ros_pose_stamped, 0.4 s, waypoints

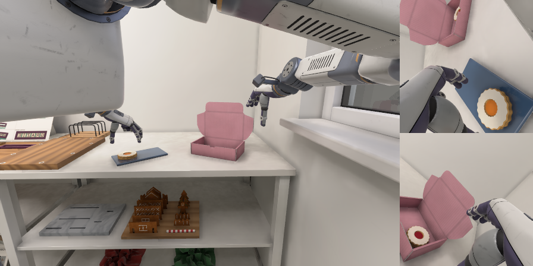R 615 -147 208, 30 36 -88, 56 68 47, 96, tips 15 -12 123, 21 106 124, 4 106 125, -13 107 122, -28 104 102. L 372 318 86, 19 24 -95, -79 62 0, 92, tips 14 7 124, 24 -101 125, 6 -100 125, -10 -41 66, -22 -39 59. Base. Camera -64 -407 305, 77 59 -24, 60 -80 -1
right_pose: {position: {x: 0.6155, y: -0.1468, z: 0.2075}, orientation: {x: 0.329, y: 0.913, z: 0.227, w: 0.081}}
right_gripper: {position: 0.0960}
right_thumb: {thumb_x: 0.0150, thumb_y: -0.0121, thumb_z: 0.1231}
right_index: {index_x: 0.0211, index_y: 0.1057, index_z: 0.1242}
right_middle: {middle_x: 0.0040, middle_y: 0.1064, middle_z: 0.1253}
right_ring: {ring_x: -0.0125, ring_y: 0.1067, ring_z: 0.1216}
right_little: {little_x: -0.0281, little_y: 0.1044, little_z: 0.1022}
left_pose: {position: {x: 0.3724, y: 0.3183, z: 0.0864}, orientation: {x: -0.431, y: 0.889, z: 0.068, w: 0.137}}
left_gripper: {position: 0.0924}
left_thumb: {thumb_x: 0.0144, thumb_y: 0.0067, thumb_z: 0.1241}
left_index: {index_x: 0.0240, index_y: -0.1010, index_z: 0.1250}
left_middle: {middle_x: 0.0064, middle_y: -0.1004, middle_z: 0.1252}
left_ring: {ring_x: -0.0102, ring_y: -0.0405, ring_z: 0.0660}
left_little: {little_x: -0.0218, little_y: -0.0390, little_z: 0.0592}
base: {forward: 0.0000, left: 0.0000, turn_left: 0.000}

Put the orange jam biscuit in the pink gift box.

right_pose: {position: {x: 0.6166, y: -0.1470, z: 0.2068}, orientation: {x: 0.329, y: 0.913, z: 0.226, w: 0.081}}
right_index: {index_x: 0.0211, index_y: 0.1056, index_z: 0.1243}
right_ring: {ring_x: -0.0126, ring_y: 0.1067, ring_z: 0.1216}
left_pose: {position: {x: 0.3733, y: 0.3180, z: 0.0292}, orientation: {x: -0.432, y: 0.889, z: 0.067, w: 0.139}}
left_thumb: {thumb_x: 0.0145, thumb_y: 0.0066, thumb_z: 0.1242}
left_index: {index_x: 0.0239, index_y: -0.1004, index_z: 0.1250}
left_middle: {middle_x: 0.0064, middle_y: -0.1006, middle_z: 0.1251}
left_ring: {ring_x: -0.0102, ring_y: -0.0406, ring_z: 0.0655}
left_little: {little_x: -0.0215, little_y: -0.0390, little_z: 0.0593}
base: {forward: -0.0001, left: 0.0001, turn_left: 0.000}
